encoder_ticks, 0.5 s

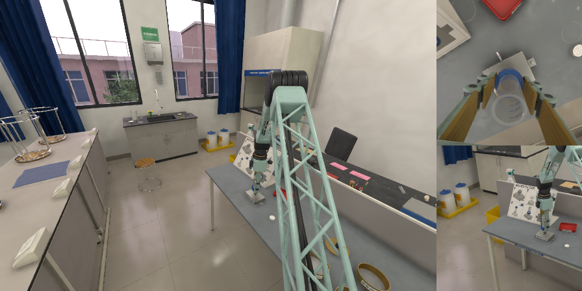R joints 36 50 92 0 38 -90, 722 -499 98, 0 0 -100, -82 58 0, 57. Torso joints 165. Camera 61 166 829, 80 -44 -41, -48 -88 0
2455,2616,3092,2047,2483,1021,57,165

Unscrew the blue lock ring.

2454,2616,3092,2048,2483,482,42,165
